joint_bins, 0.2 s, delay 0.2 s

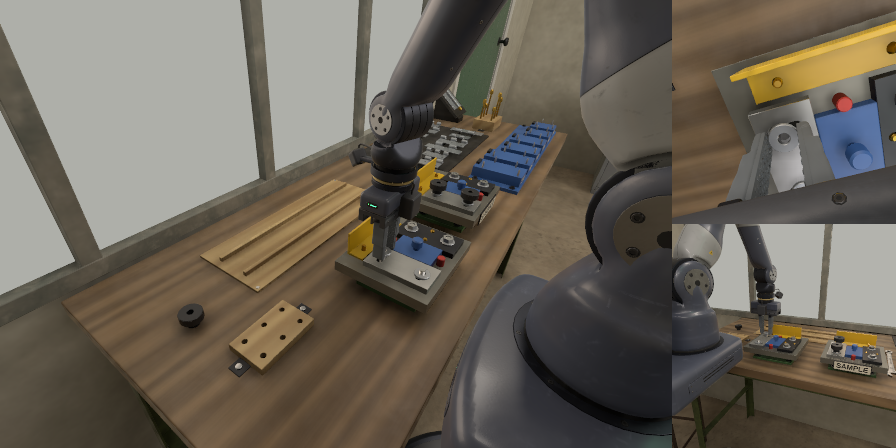R joints 17 35 118 1 28 -17, 359 -90 85, 0 1 -100, -2 -100 -1, 26. Torso joints 535. Base. Camera 157 352 438, 48 -69 -54, -81 -58 2

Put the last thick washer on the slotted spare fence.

128 131 128 128 125 128 1 128 128 128 128
